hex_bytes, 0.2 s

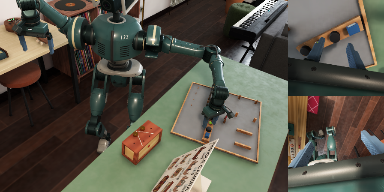R -425 581 947, 0 100 0, -99 0 11, 110. L 399 906 856, 0 100 0, -88 0 -47, 51. Base. Camera 976, 5 65 76, 100 -7 0

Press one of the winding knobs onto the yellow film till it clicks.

8008008008008008000008087C9843800800800893800800800
